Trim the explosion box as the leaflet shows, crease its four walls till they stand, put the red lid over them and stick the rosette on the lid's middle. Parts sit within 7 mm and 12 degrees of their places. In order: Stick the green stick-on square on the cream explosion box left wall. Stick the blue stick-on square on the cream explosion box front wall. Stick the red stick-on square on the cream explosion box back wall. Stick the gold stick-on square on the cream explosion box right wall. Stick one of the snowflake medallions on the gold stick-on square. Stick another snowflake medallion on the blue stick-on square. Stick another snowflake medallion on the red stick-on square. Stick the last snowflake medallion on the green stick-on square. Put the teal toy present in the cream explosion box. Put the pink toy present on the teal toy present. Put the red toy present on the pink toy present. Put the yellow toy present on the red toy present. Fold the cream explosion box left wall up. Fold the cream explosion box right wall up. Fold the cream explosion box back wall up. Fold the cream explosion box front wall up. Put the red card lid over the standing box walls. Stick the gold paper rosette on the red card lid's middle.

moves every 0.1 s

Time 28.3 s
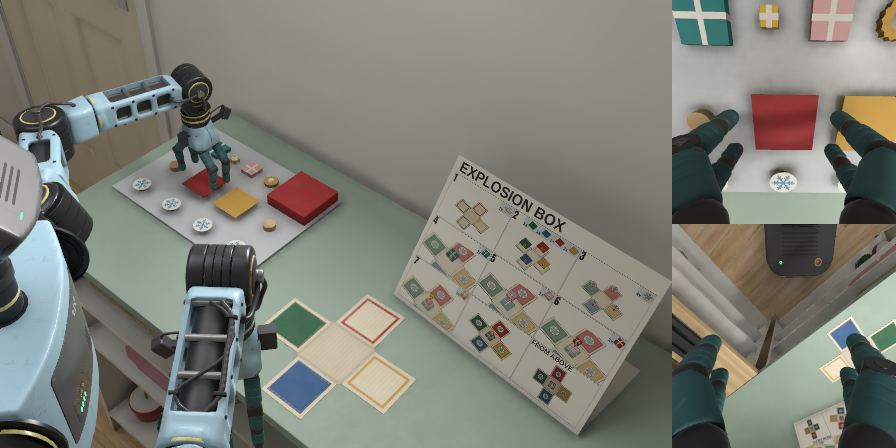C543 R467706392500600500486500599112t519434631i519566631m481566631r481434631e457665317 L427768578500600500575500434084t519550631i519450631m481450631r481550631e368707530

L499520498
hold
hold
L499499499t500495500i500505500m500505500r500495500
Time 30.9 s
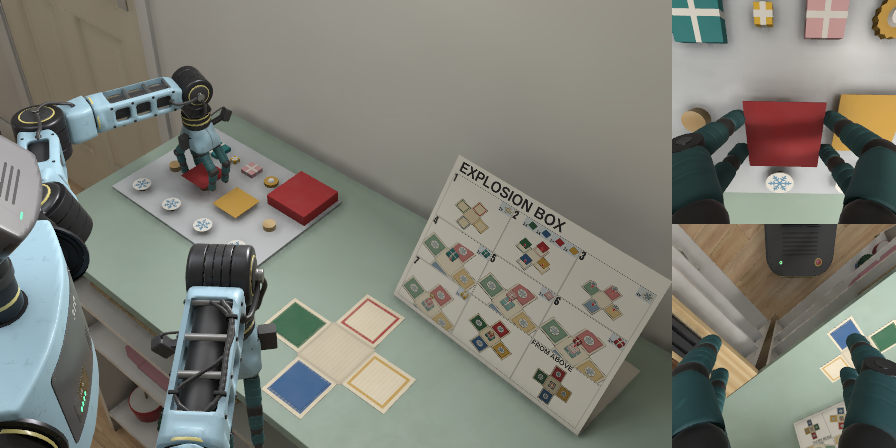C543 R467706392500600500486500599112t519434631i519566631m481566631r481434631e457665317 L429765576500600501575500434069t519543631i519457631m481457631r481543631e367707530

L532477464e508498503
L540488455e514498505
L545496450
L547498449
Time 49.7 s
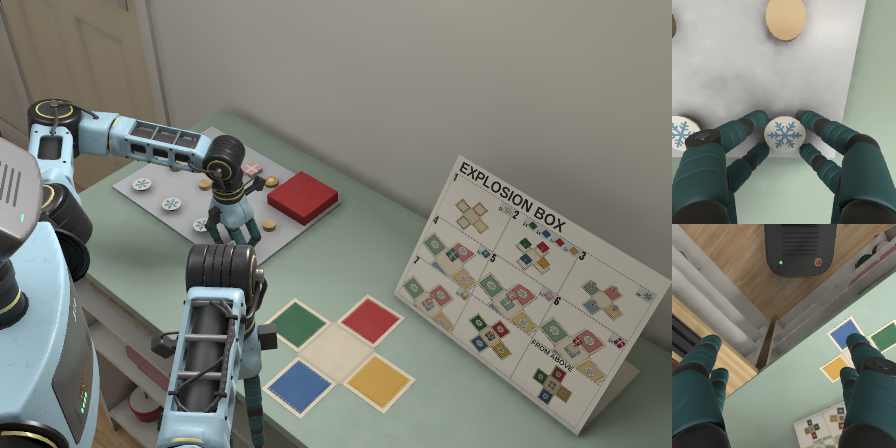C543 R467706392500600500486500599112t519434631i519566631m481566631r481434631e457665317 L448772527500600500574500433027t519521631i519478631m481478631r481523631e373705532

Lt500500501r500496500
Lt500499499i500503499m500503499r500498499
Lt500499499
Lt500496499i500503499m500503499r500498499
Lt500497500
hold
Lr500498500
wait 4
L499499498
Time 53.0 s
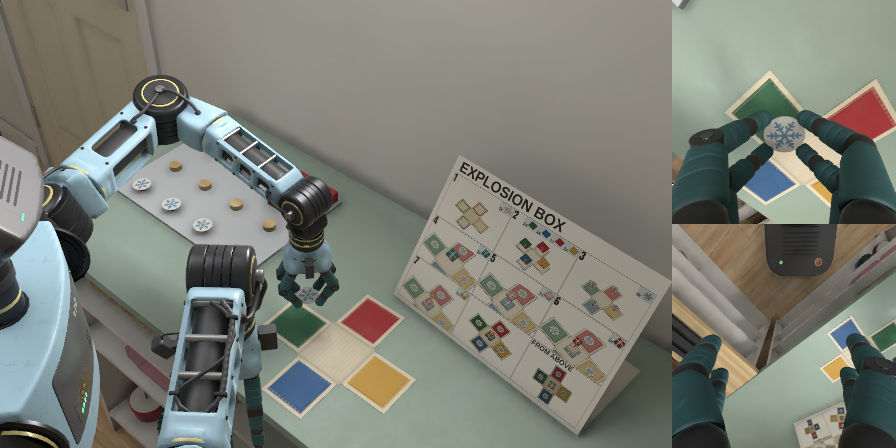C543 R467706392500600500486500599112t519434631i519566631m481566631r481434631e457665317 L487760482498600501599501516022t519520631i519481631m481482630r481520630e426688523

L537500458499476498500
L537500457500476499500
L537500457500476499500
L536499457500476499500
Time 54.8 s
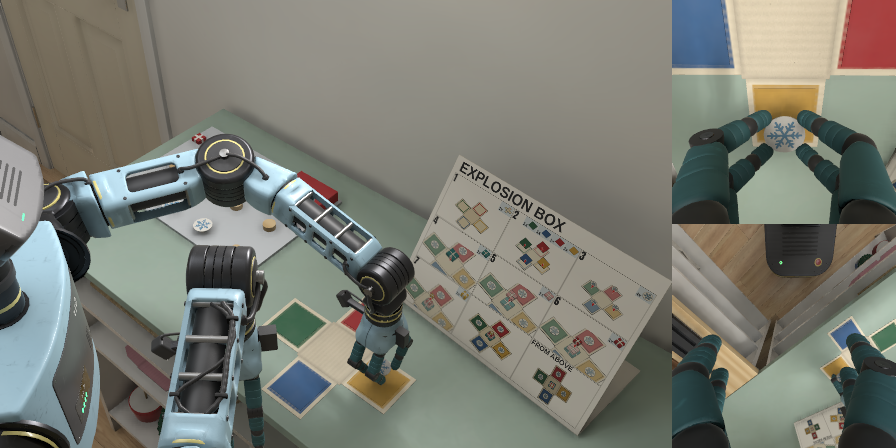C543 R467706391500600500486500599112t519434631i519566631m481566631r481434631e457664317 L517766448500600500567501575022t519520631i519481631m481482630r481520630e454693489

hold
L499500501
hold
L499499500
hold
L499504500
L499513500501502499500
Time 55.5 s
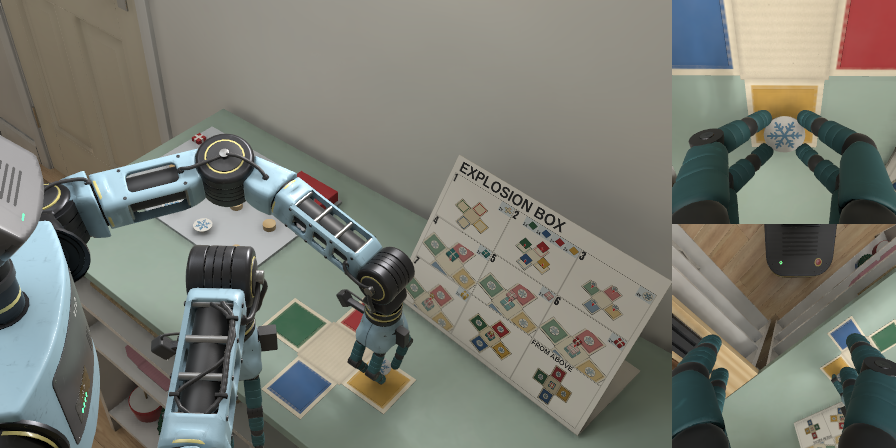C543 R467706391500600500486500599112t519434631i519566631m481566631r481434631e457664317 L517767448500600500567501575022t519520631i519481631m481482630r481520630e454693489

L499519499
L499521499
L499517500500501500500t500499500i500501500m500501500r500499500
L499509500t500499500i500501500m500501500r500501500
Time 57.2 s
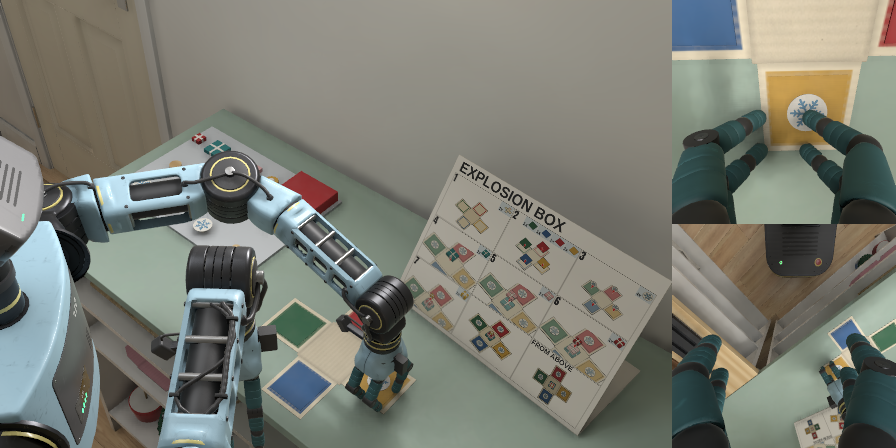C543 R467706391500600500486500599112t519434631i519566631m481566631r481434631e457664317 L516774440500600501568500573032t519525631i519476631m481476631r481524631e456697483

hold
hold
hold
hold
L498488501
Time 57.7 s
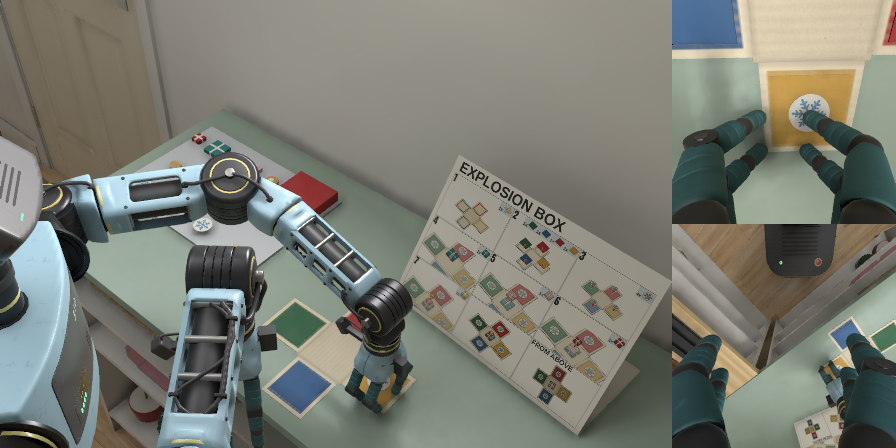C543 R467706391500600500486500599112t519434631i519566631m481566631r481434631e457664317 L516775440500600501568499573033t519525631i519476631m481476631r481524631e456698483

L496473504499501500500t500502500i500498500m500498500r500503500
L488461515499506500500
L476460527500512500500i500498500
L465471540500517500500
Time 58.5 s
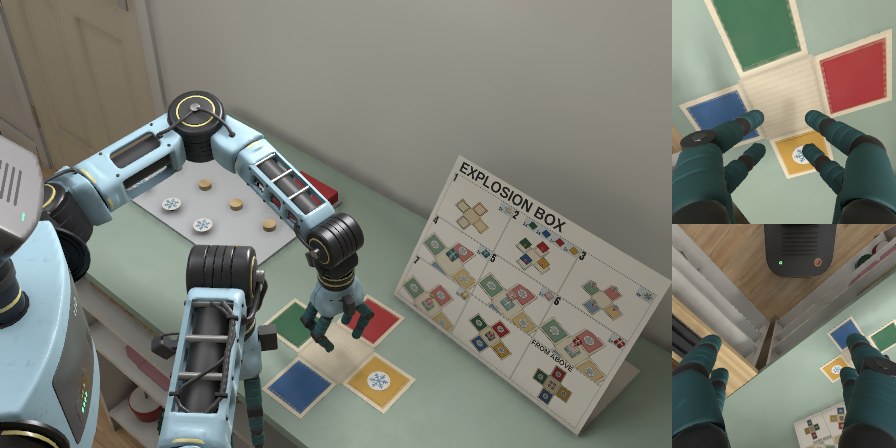C543 R467706391500600500486500599112t519434631i519566631m481566631r481434631e457664317 L497761464502600500589499546037t519527631i519474631m481474631r481527631e441687510

L453499553500524502500e451501544
L453500553501523501500
L453500553501523501500
L454500553501523501500
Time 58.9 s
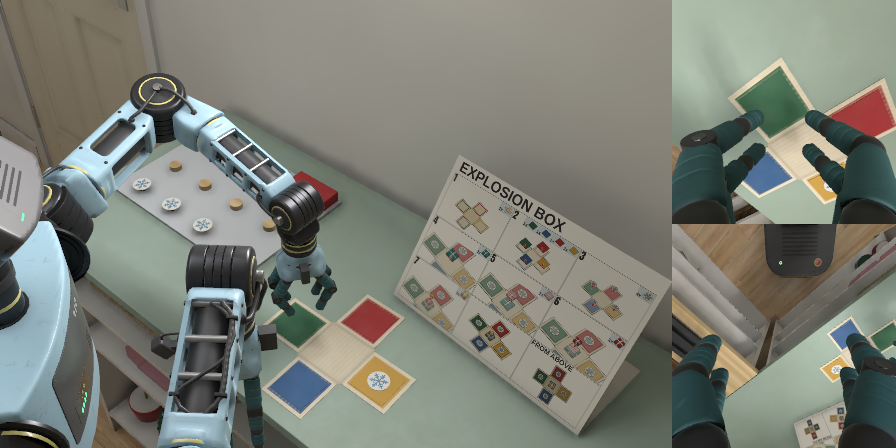C543 R467706392500600500486500599112t519434631i519566631m481566631r481434631e457665317 L482760482502600500598498520037t519527631i519474631m481473631r481527631e423688525

L453500553500523502500
L453500553500524501500
L453500553501524501500
L454500553501523501500
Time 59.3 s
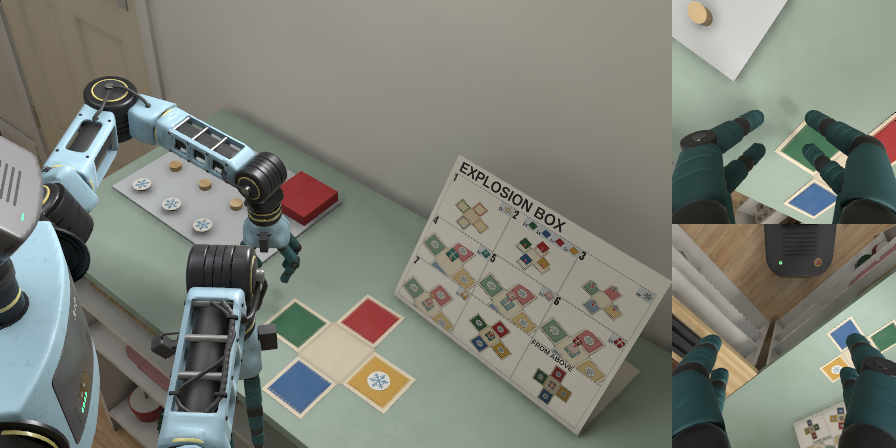C543 R467706392500600500486500599112t519434631i519566631m481566631r481434631e457665317 L466760501502600499600498492037t519527631i519474631m481473631r481527631e400695534

L454500552501523501500
L454500553501523501500
L453500553501524501500
L453500553501523502500e447526486
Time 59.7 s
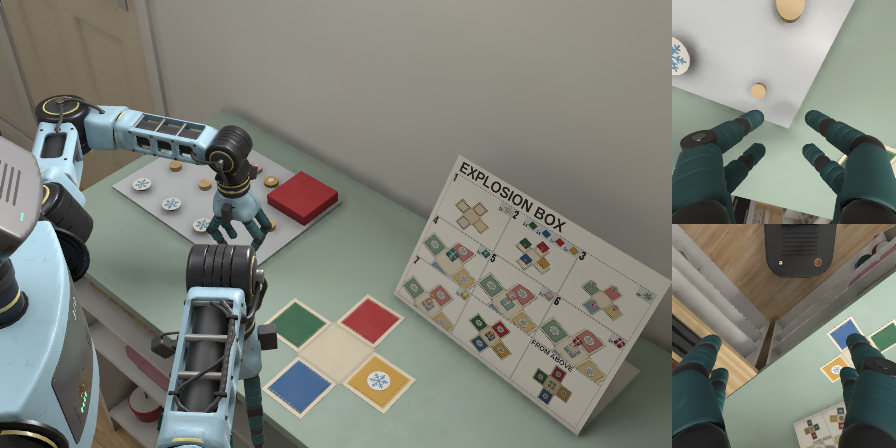C543 R467706392500600500486500599112t519434631i519566631m481566631r481434631e457665317 L451760519502600499593498465037t519527631i519474631m481473631r481527631e377703533

L453500552501523502500e453522484
L454500551501523501500e459520482
L455501549501522501500e463514482
L462500542501519501500e472510485
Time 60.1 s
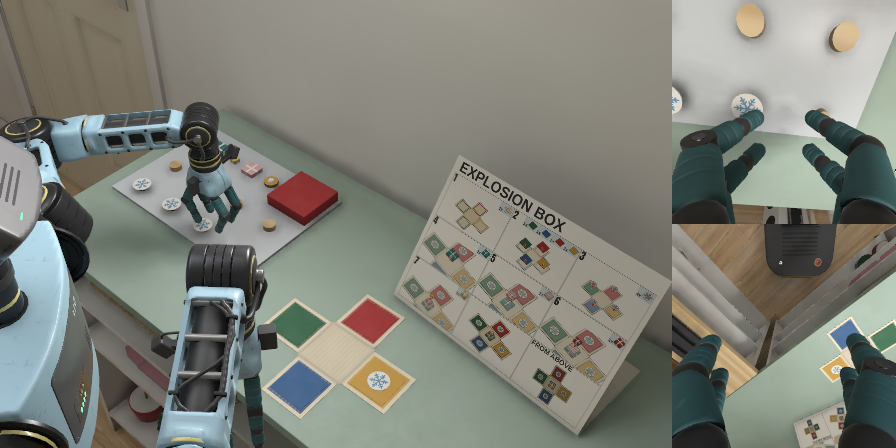C543 R467705392500600500486500599112t519434631i519566631m481566631r481434631e457665317 L436761537501600498581498441037t519527631i519474631m481473631r481527631e362711527

L470500533501515501500
L481500520501509501500
hold
hold
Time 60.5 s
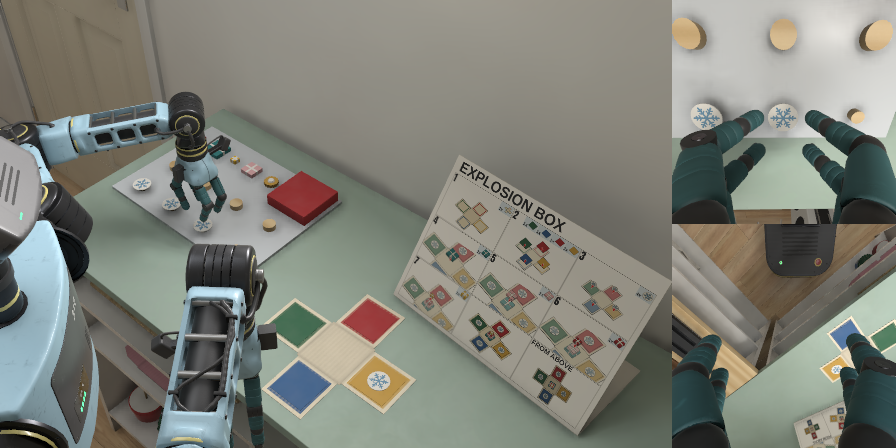C543 R467706392500600500486500599112t519434631i519566631m481566631r481434631e457665317 L430761544500600499574499433037t519527631i519474631m481473631r481527631e357712525

hold
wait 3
L500499498
hold
hold
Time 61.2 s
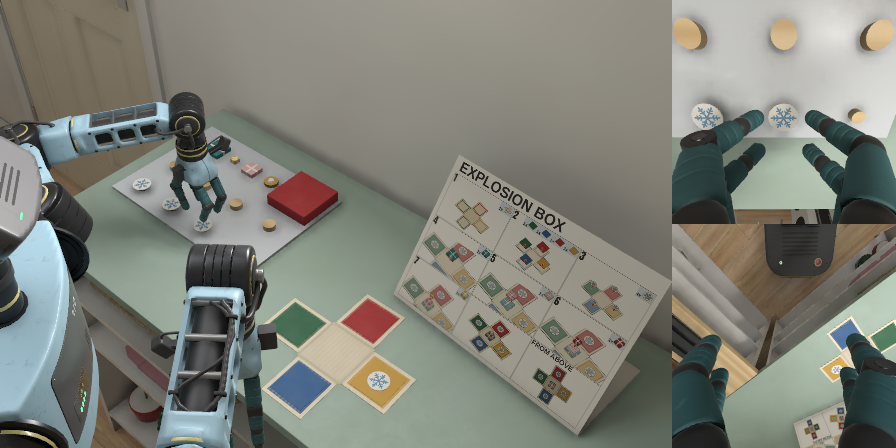C543 R467706392500600500486500599112t519434631i519566631m481566631r481434631e457665317 L430761544500600499574499433037t519527631i519474631m481473631r481527631e357712525

hold
L498511498501500500500
L498523497
L497531497e497502498
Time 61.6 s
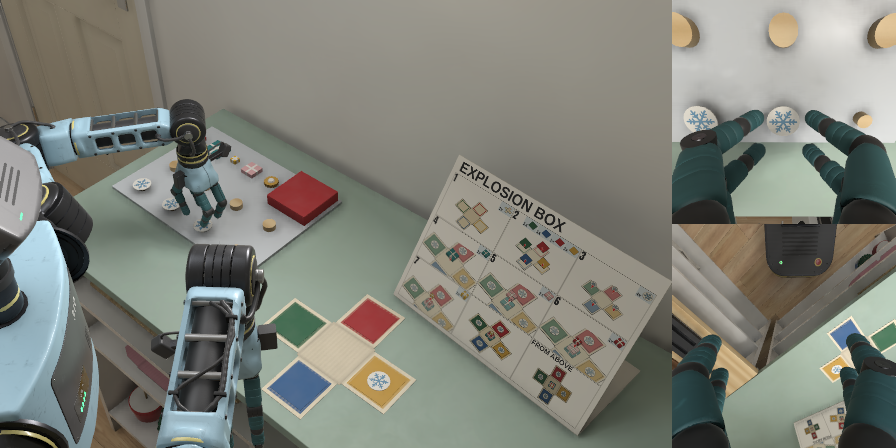C543 R467706392500600500486500599112t519434631i519566631m481566631r481434631e457665317 L430766544500600500574500433037t519527631i519474631m481473631r481527631e356712524

L498529497e497503498
L498519498
hold
L499502499
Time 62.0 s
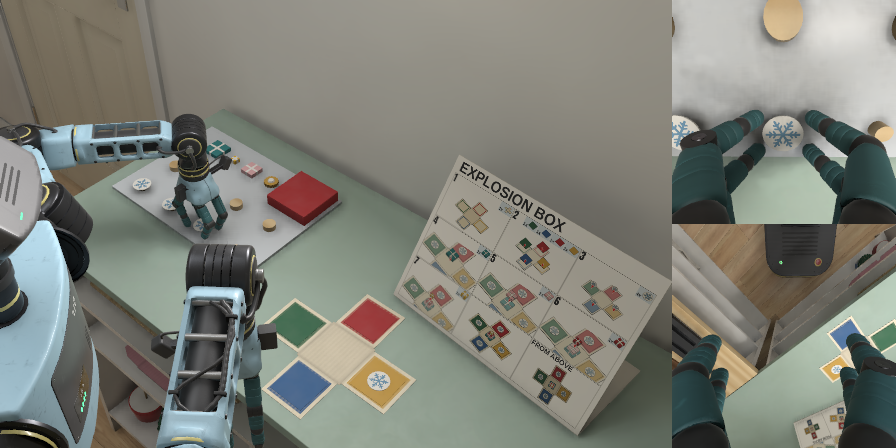C543 R467706392500600500486500599112t519434631i519566631m481566631r481434631e457665317 L430772543500600500574500433037t519527631i519474631m481473631r481527631e356713524

Lt500495500i500505500m500504500r500496500
hold
Lt500495500m500504500
Lt500495500i500505500m500504500r500496500
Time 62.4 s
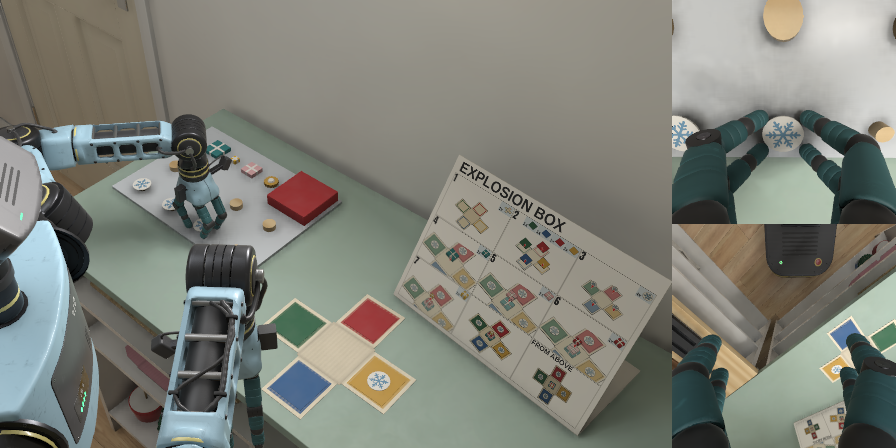C543 R467706392500600500486500599112t519434631i519566631m481566631r481434631e457665317 L430772543500600500574500433027t519522631i519478631m481477631r481523631e356713524

Lm500504500r500496500
hold
Li500503499
Lt500499499
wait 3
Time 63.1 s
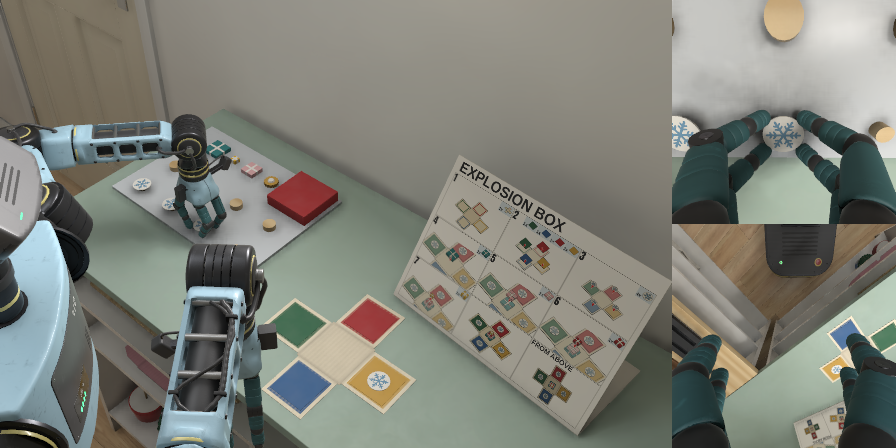C543 R467706392500600500486500599112t519434631i519566631m481566631r481434631e457665317 L430772543500600500574500433023t519519630i519480631m481480631r481520631e356713524

L499488499
L500477497
L505468488
L512468476e508499505
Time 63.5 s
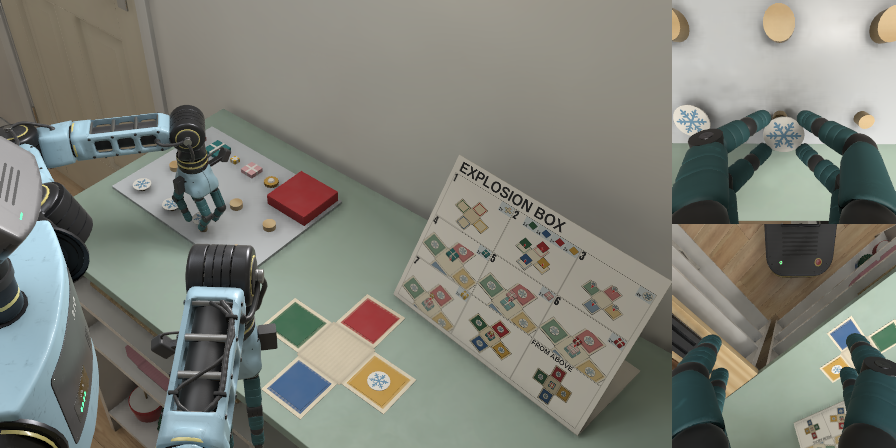C543 R467706392500600500486500599112t519434631i519566631m481566631r481434631e457665317 L431765541500600500574500433023t519519630i519480631m481480631r481520631e356712524

L521476462e515498509
L527487451m500501499e520496512
L530496444
L531499442
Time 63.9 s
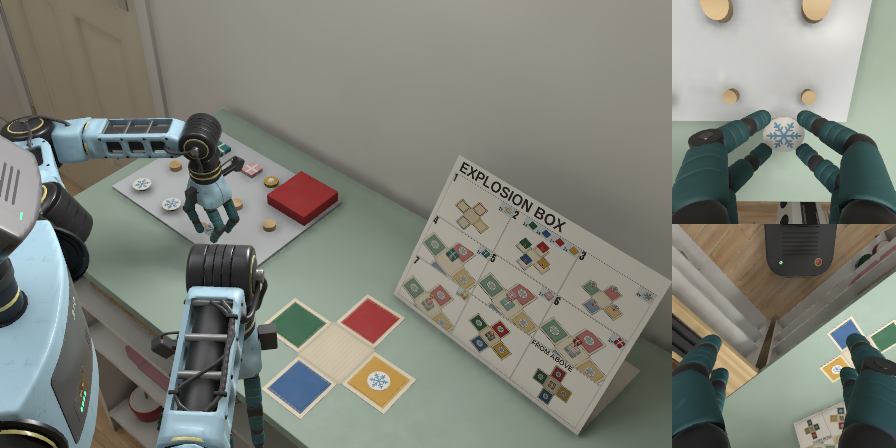C543 R467706392500600500486500599112t519434631i519566631m481566631r481434631e457664317 L440761525500600501574501433023t519519630i519480631m481480630r481520631e362710528

L531500441t500499500
L531499440
L531499440
L531499440499500499500
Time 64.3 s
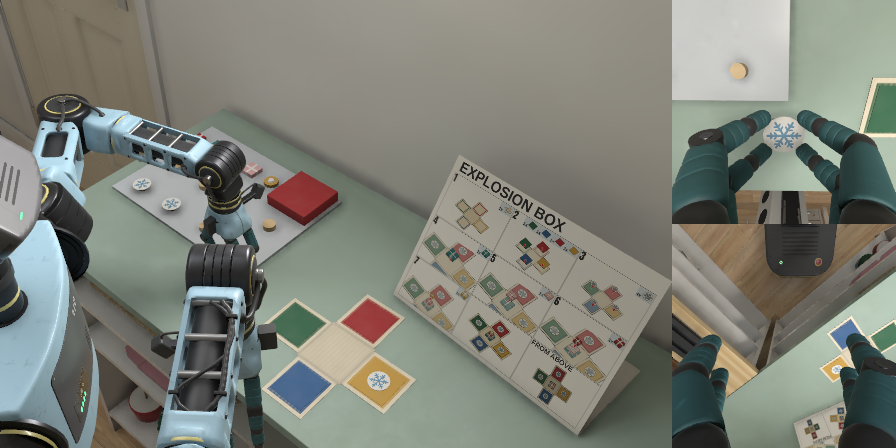C543 R467706392500600500486500599112t519434631i519566631m481566631r481434631e457664317 L451760505499600501574501433023t519520631i519480631m481480630r481520631e378703533

L532500441
L532500440
L532500440e569473492
L531499440i500501500e570474484
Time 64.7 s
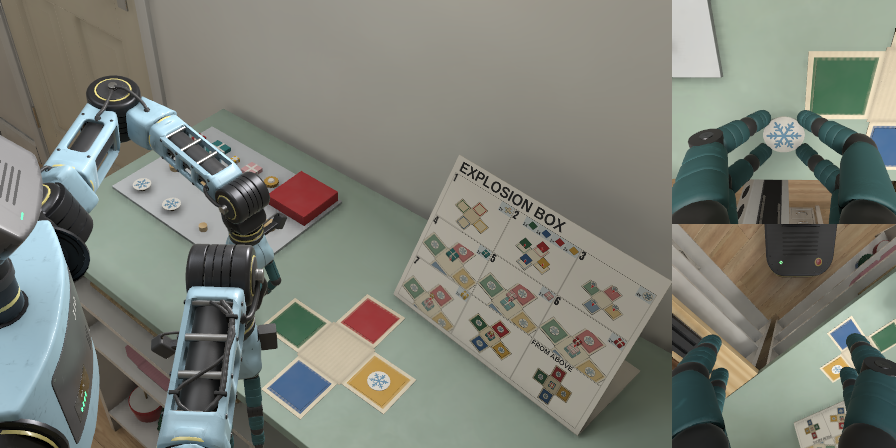C543 R467706392500600500486500599112t519434631i519566631m481566631r481434631e457664317 L462761485499600501574501433023t519520631i519480631m481480630r481520631e401694533

L531499441e568476477
L531499441e566482471
L531500441e562486466
L532500440
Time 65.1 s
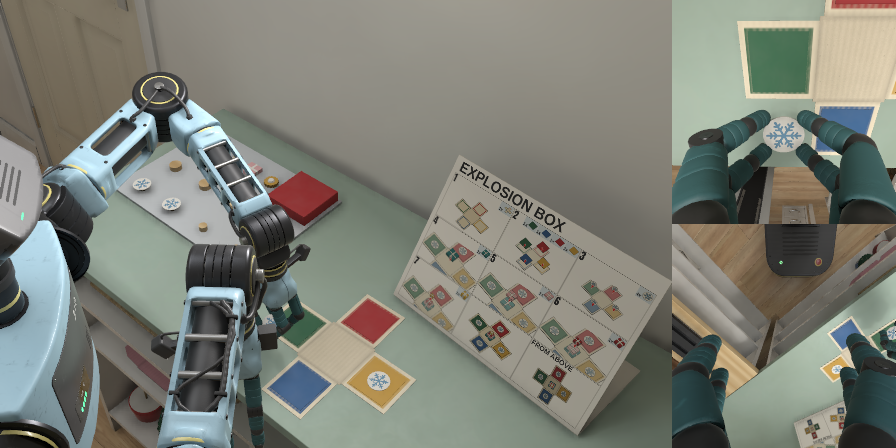C543 R467706392500600500486500599112t519434631i519566631m481566631r481434631e457664317 L472761465499600501574502433023t519519631i519480631m481480630r481520631e424687524

L531502441i500502499
L529504445
L521512459
L513519475
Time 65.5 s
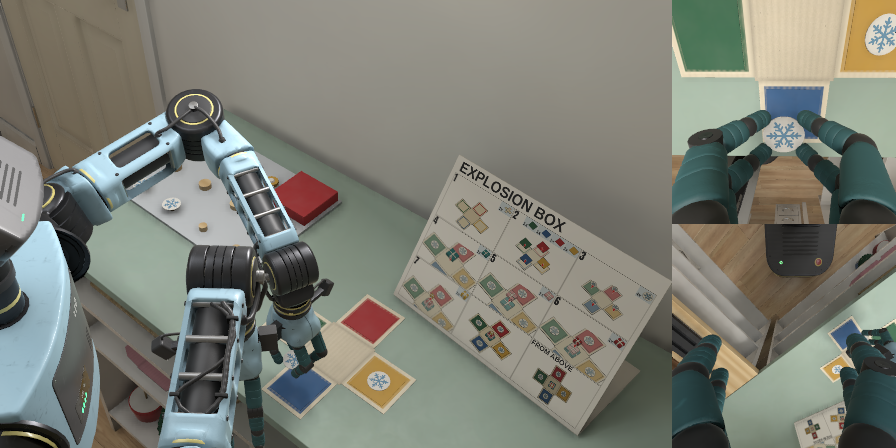C543 R467706391500600500486500599112t519434631i519566631m481566631r481434631e457664317 L481763448499600501574502433023t519519631i519480630m481480630r481520631e441686510

L506516489i500501500
L502509496
hold
hold
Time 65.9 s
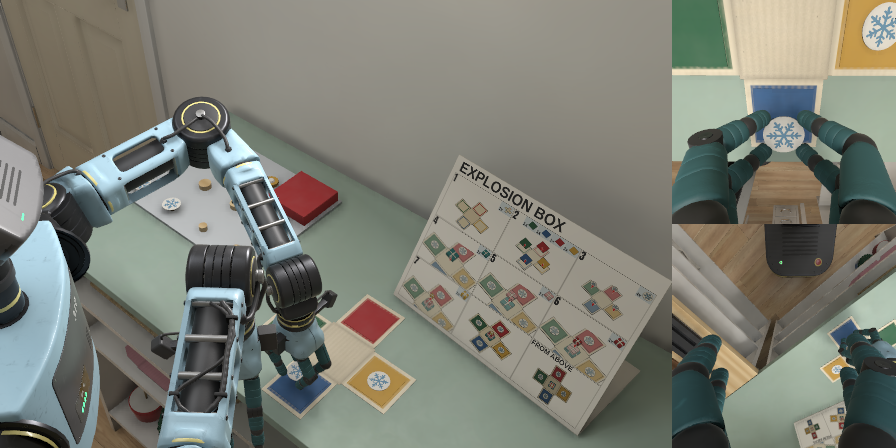C543 R467706391500600500486500599112t519434631i519566631m481566631r481434631e457664317 L482766446500600500574500433023t519519631i519480631m481480630r481520631e443688507

Li500502500
L499501500
L499509500
L498517500
L499522500
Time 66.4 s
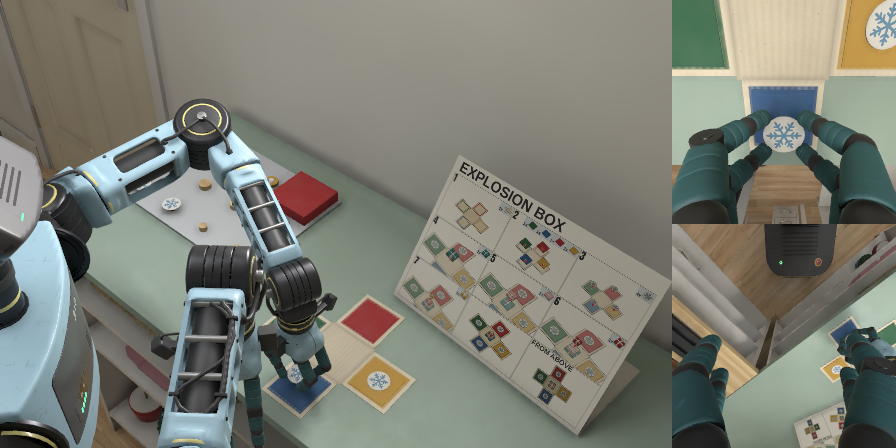C543 R467706391500600500486500599112t519434631i519566631m481566631r481434631e457664317 L482769446500600500574500433023t519519631i519480631m481480630r481520631e444690507

L499520500
L499514500t500499500i500501500
Lt500501500i500499500m500499500r500501500
L499502500499501499500t500504500i500496500m500496500r500504500
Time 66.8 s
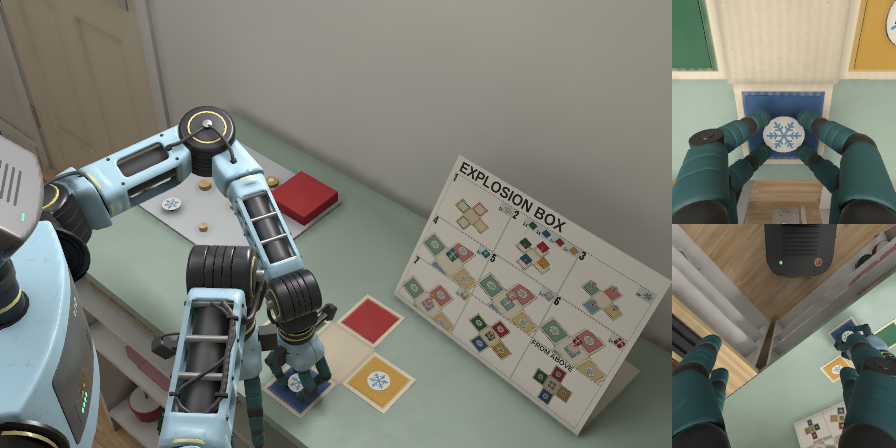C543 R467706391500600500486500599112t519434631i519566631m481566631r481434631e457664317 L482775446500600500574500433024t519520631i519480631m481480630r481520631e445692507

hold
L499499500m500498500
L498499500500500500500r500501500
L493496500m500501500e499494500
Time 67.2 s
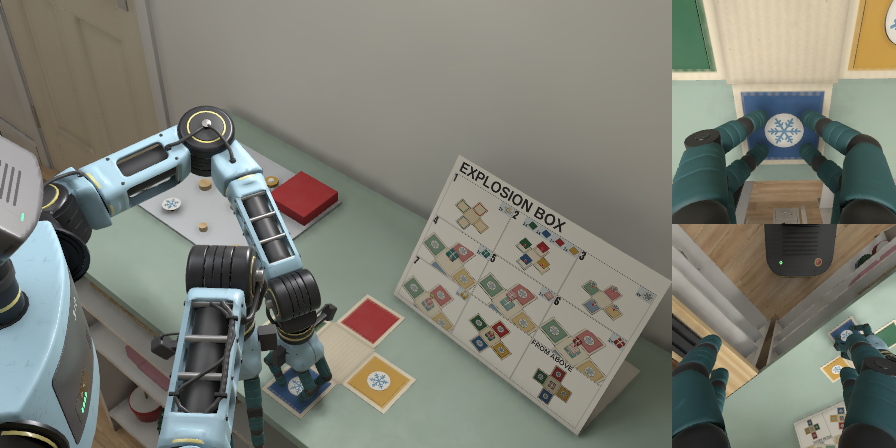C543 R467706391500600500486500599112t519434631i519566631m481566631r481434631e457664317 L482775446501600500574499433030t519523631i519477631m481477630r481524631e444692507

L487494501i500499500m500500501
L480495501t500501500r500501500
L478498502m500499500
L482503501m500499500
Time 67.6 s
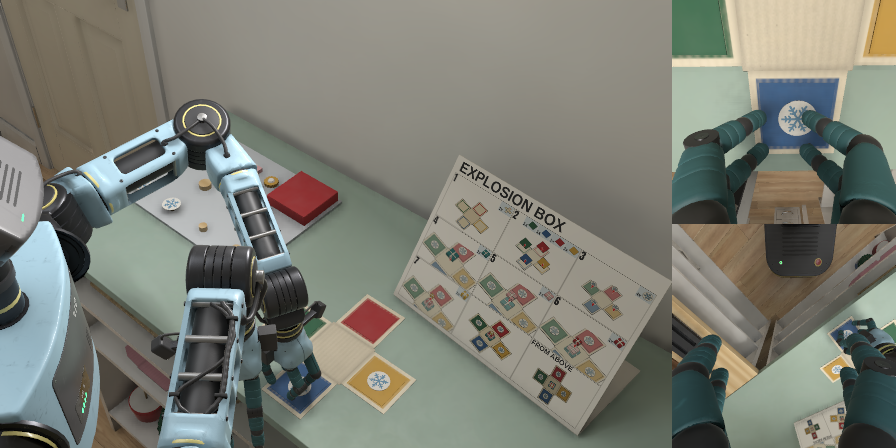C543 R467706391500600500486500599112t519434631i519566631m481566631r481434631e457665317 L477773446501600500574499433032t519524631i519476631m481477631r481524631e442690509

L490507501
L496506500m500499500
hold
hold
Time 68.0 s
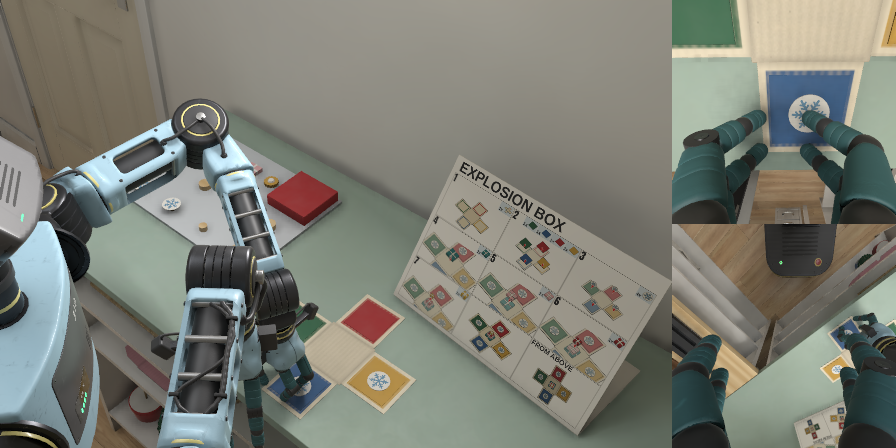C543 R467706391500600500486500599112t519434631i519566631m481566631r481434631e457665317 L475775446501600500574499433032t519524630i519476631m481476631r481524631e442691510

L498488501t500501501
L497474504t500503501i500497500m500498500r500502500
L493462516
L487461530i500498500
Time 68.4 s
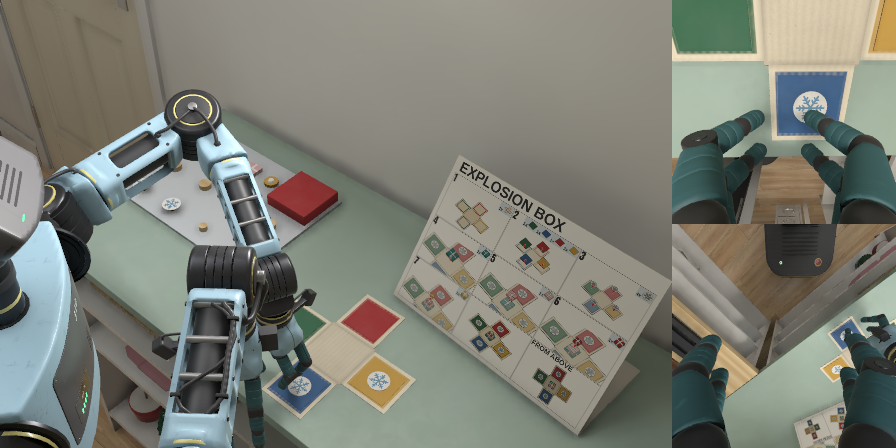C543 R467706391500600500486500599112t519434631i519566631m481566631r481434631e457665317 L474766449501600500574499433036t519526631i519474631m481474631r481526631e439688512

L481472546
L478485557m500499500
L476495562
L475499564e437513532
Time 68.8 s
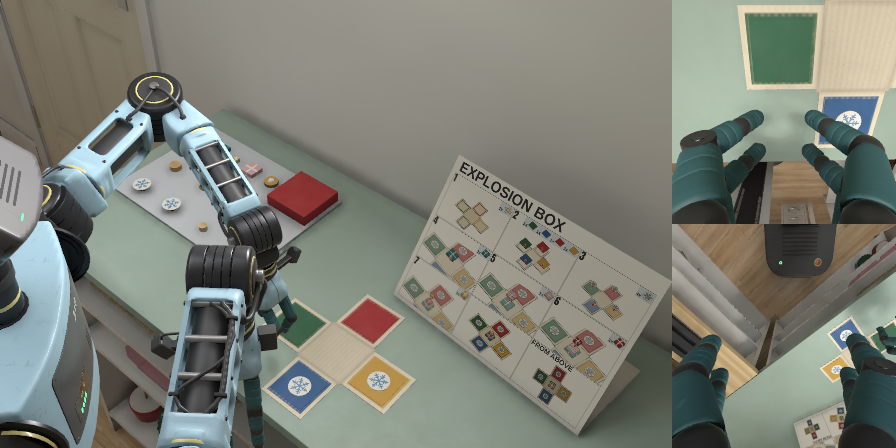C543 R467706392500600500486500599112t519434631i519566631m481566631r481434631e457665317 L467761469501600499574498433037t519527631i519474631m481474631r481526631e422688526

L474500564e434516526
L473500563
L471500562
L470500562
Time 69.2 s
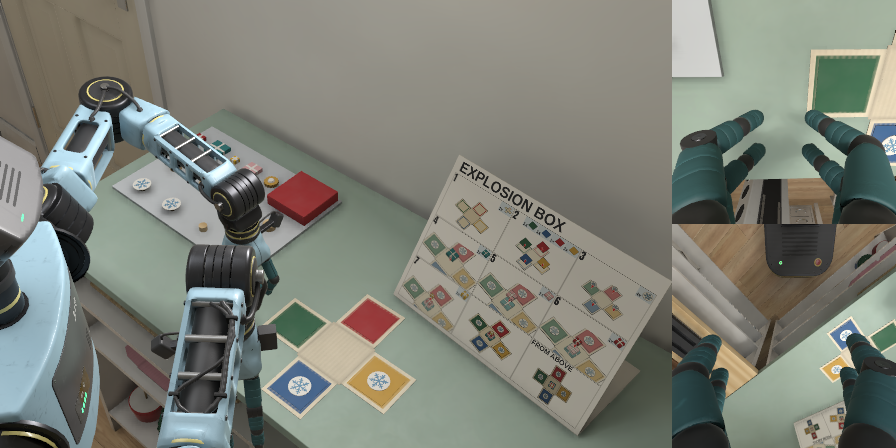C543 R467706392500600500486500599112t519434631i519566631m481566631r481434631e457665317 L458761491501600499574498433037t519527631i519474631m481473631r481526631e398695534

L468500561
L467500561
L465500559
L463500559e448526483
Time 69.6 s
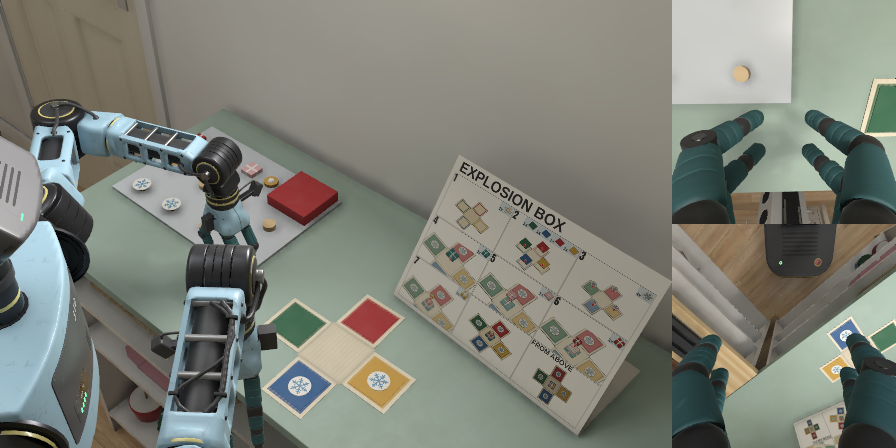C543 R467706392500600500486500599112t519434631i519566631m481566631r481434631e457665317 L447761512501600498574498433037t519527631i519474631m481473631r481526631e375705533

L461500557
L460500556
L459500555e464515480
L458500555e470512481
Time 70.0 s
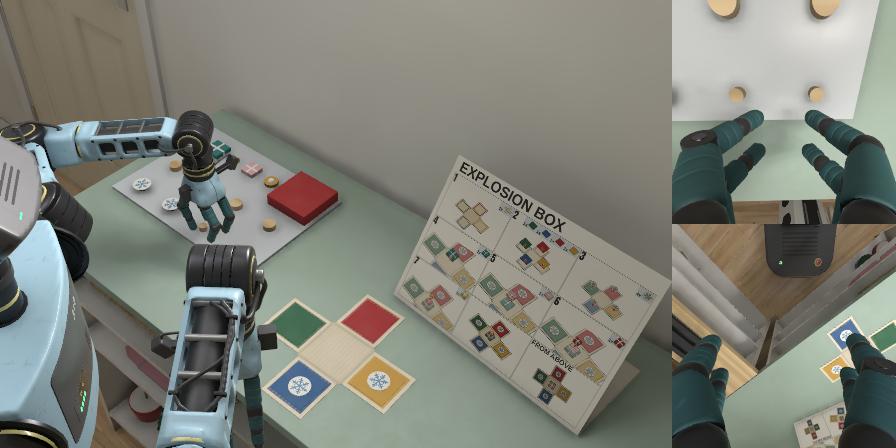C543 R467706392500600500486500599112t519434631i519566631m481566631r481434631e457664317 L434761531502600499574498433037t519527631i519474631m481473631r481526631e359712526

L457500554e474509482
L456500554501499501500e479507484
L456500553e483503487
L458499550e488500491
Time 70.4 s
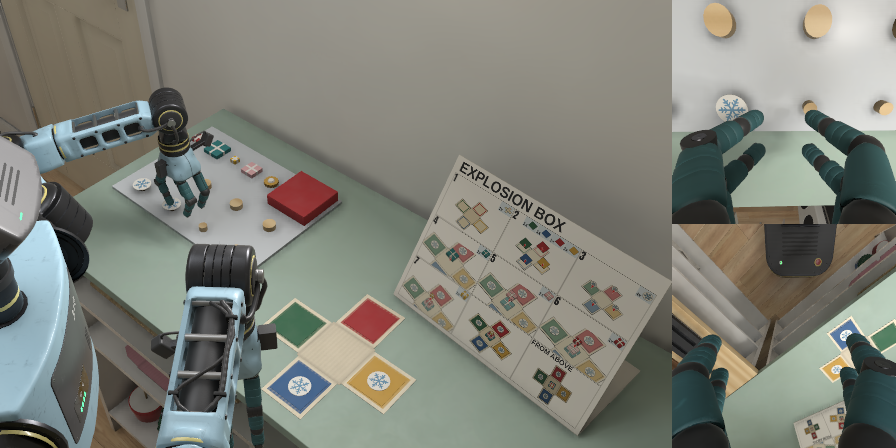C543 R467706392500600500486500599112t519434631i519566631m481566631r481434631e457665317 L420761550501600498574498433037t519527631i519474631m481473631r481526631e351716520

L464499542e492499494
L472499533e496499497
L482499520
hold
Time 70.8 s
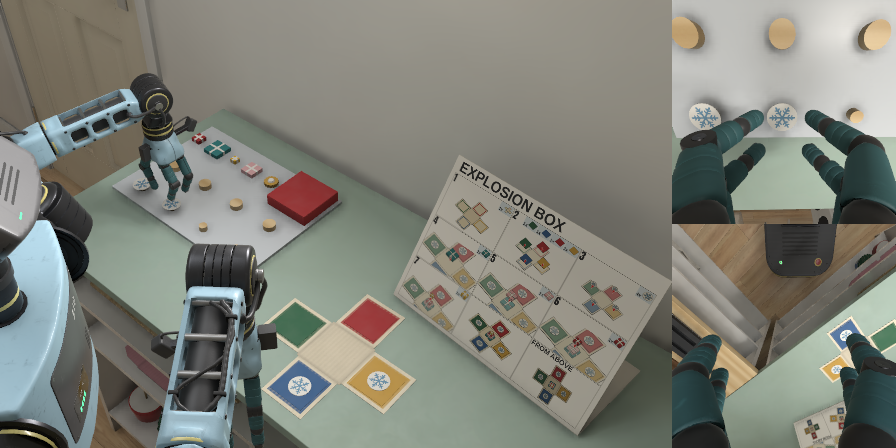C543 R467706392500600500486500599112t519434631i519566631m481566631r481434631e457665317 L412761561501600499574498433037t519527631i519474631m481473631r481526631e349715518

hold
hold
hold
L500512498501500501500
L500524496
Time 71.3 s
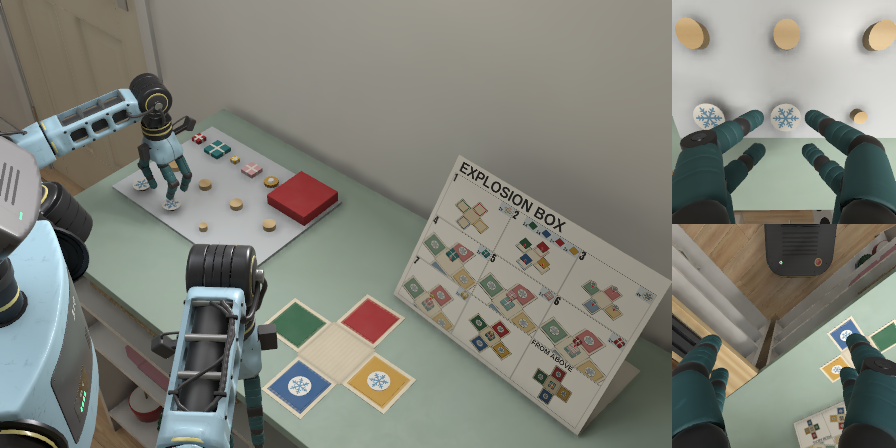C543 R467706392500600500486500599112t519434631i519566631m481566631r481434631e457665317 L411762561500600499574499433037t519527631i519474631m481473631r481526631e348715518

L499532496e498504497
L499529497501500500500e498505497
L499519498e499505498
L499509498
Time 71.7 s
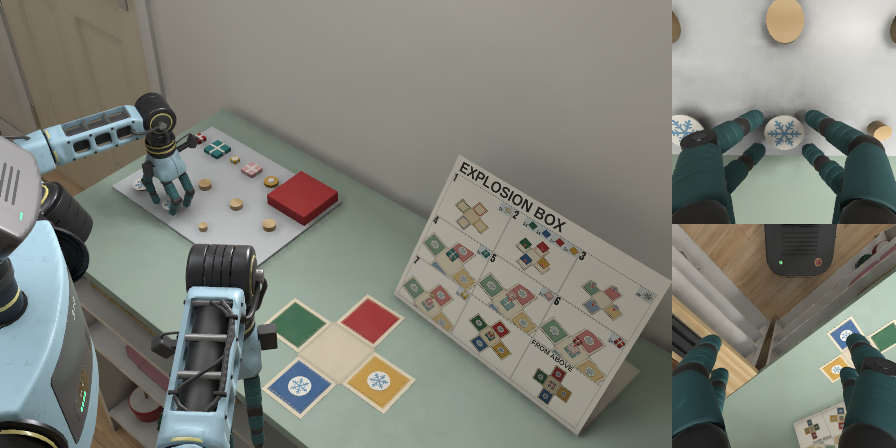C543 R467706392500600500486500599112t519434631i519566631m481566631r481434631e457665317 L411772560499600500574501433037t519527631i519474631m481473631r481526631e348716518

hold
Lt500494499i500505500m500504500r500496500
hold
Lt500494500i500505500m500504500r500496500
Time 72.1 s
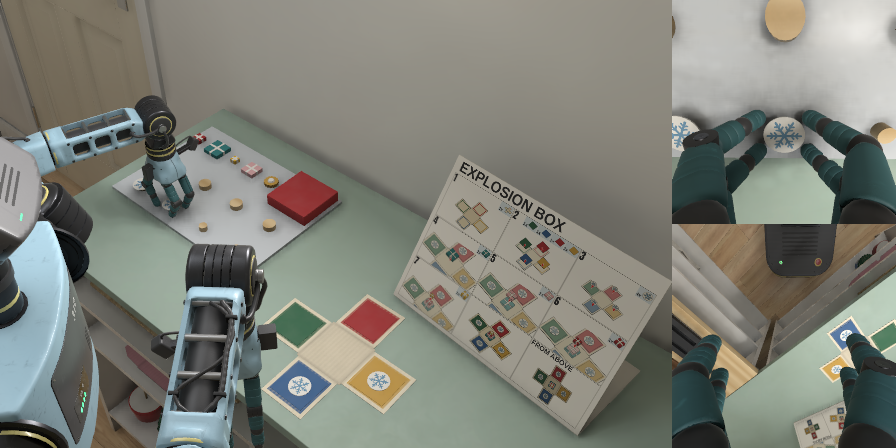C543 R467706392500600500486500599112t519434631i519566631m481566631r481434631e457665317 L411773560500600500574501433030t519523631i519476631m481476631r481524631e348717517

Lt500496500i500505500m500504500r500496500
Lm500504500r500496500
Li500503499
hold
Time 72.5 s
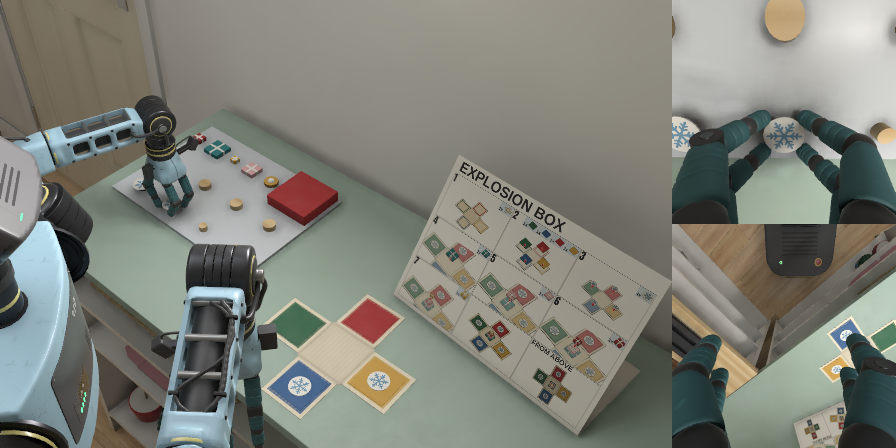C543 R467706392500600500486500599112t519434631i519566631m481566631r481434631e457665317 L411773560500600500574501433022t519519631i519481631m481480631r481520631e348717517

Lt500497499i500504499m500502499r500498499
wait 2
L499487499t500498500i500502500r500498500
L501476498
L511467490m500502500
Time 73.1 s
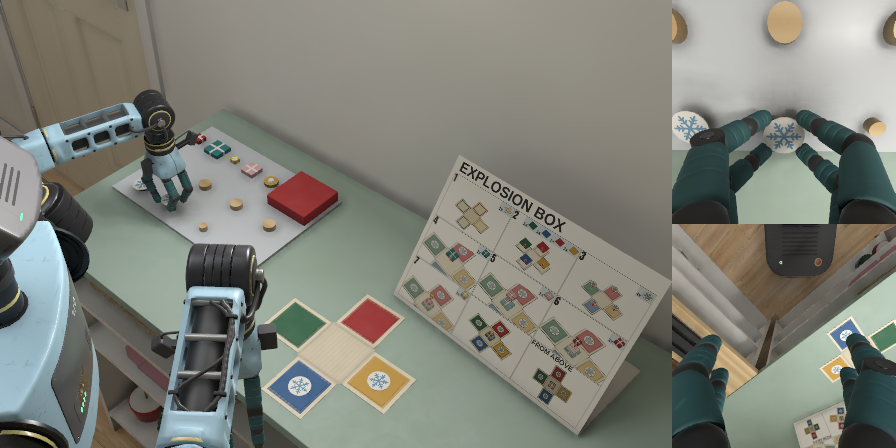C543 R467706392500600500486500599112t519434631i519566631m481566631r481434631e457665317 L412768560500600501574501433021t519518631i519481631m481480630r481520631e348716517

L524468481e511495510
L538478471e518497514
L548489464e524496518
L553496460e530493521
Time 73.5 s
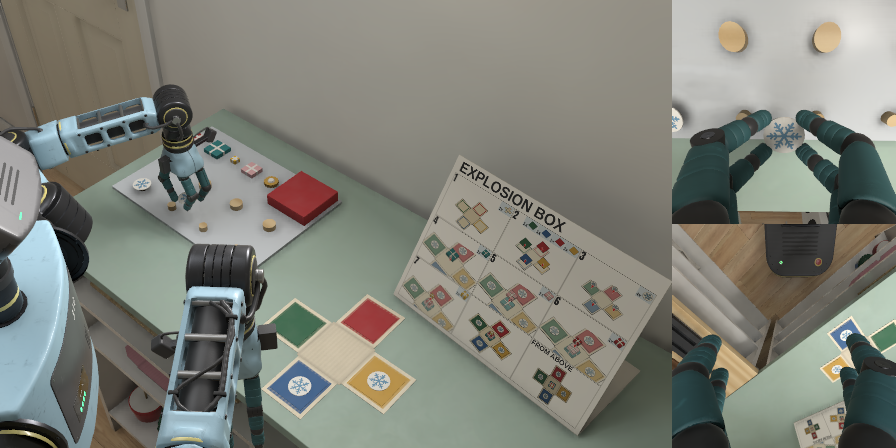C543 R467706392500600500486500599112t519434631i519566631m481566631r481434631e457665317 L425761550499600501574501433021t519518631i519481631m481480631r481520631e353714522

L555498458e535488523
L555499458e539485523
L555499457e544482522
L555499458i500503499
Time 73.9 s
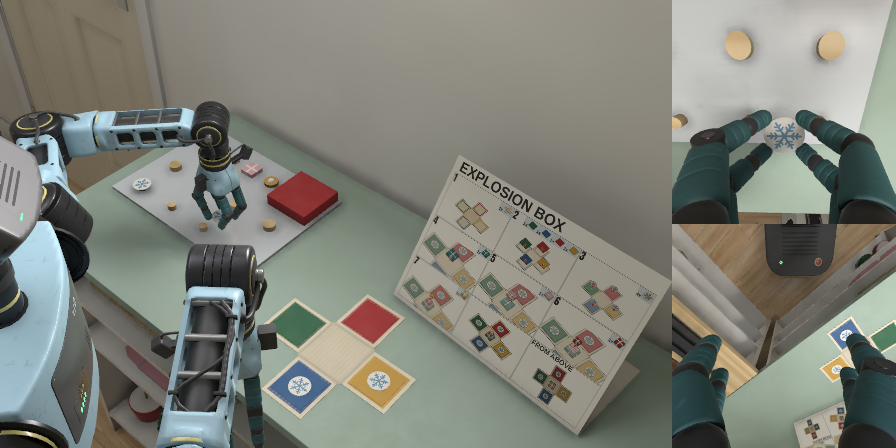C543 R467706392500600500486500599112t519434631i519566631m481566631r481434631e457665317 L444761536499600501574502433021t519518631i519481631m481481631r481520631e366709529

L556499458
L556499458r500497499
L556499457
L555499457
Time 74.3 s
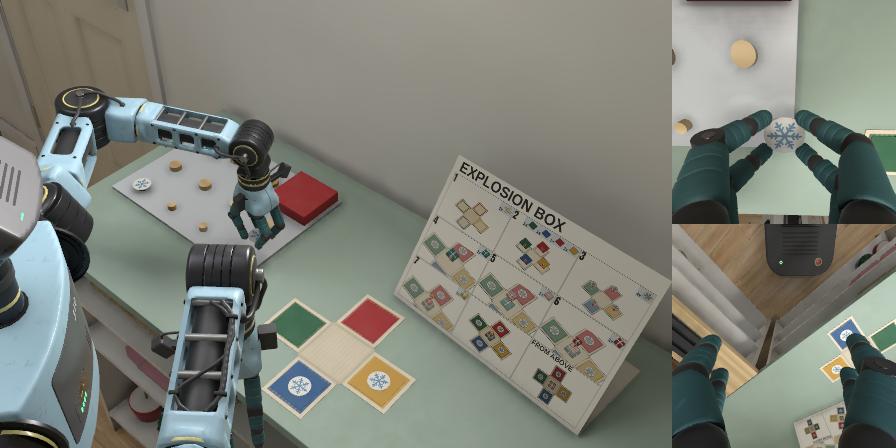C543 R467706392500600500486500599112t519434631i519566631m481566631r481434631e457665317 L463761521498600501574502433020t519518631i519481631m481481631r481519631e386700534

L555499457
L556499457e566474489
L556499457r500498499
L556499458
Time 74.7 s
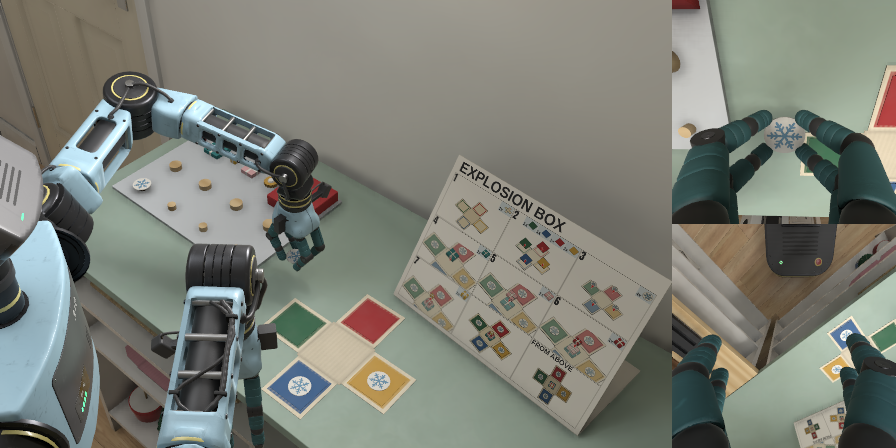C543 R467706392500600500486500599112t519434631i519566631m481566631r481434631e457664317 L482761507498600501574502433020t519518631i519481631m481481631r481519631e409691531

L556499458
L556499458
L556500457r500498500
L555501458
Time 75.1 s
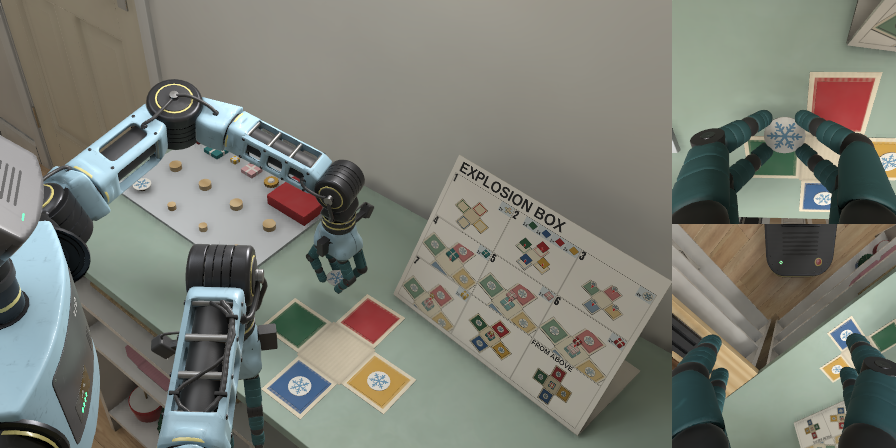C543 R467706392500600500486500599112t519434631i519566631m481566631r481434631e457664317 L501761492498600501574502433020t519517631i519482631m481481631r481520631e430688520

L552504460
L539511470
L524519481
L511516492i500501500m500499500r500499500
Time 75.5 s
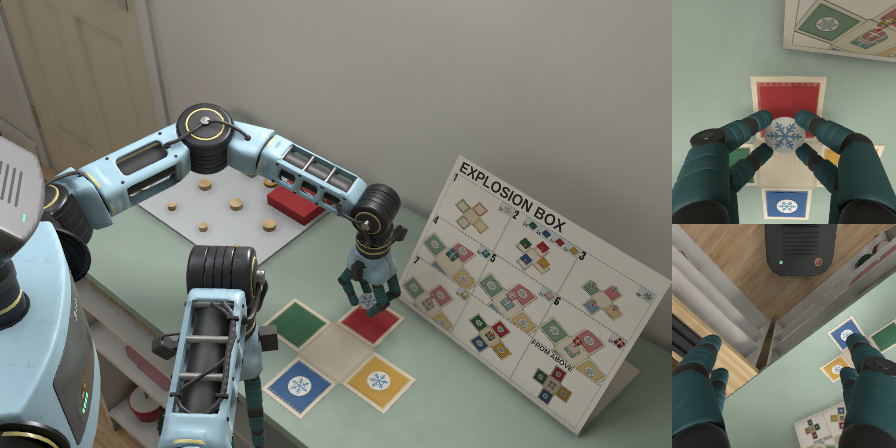C543 R467706391500600500486500599112t519434631i519566631m481566631r481434631e457664317 L514765482498600501574502433020t519518631i519482631m481481631r481520631e444691508

hold
hold
L500500500i500502499m500502499
L500500500500500499500r500498499
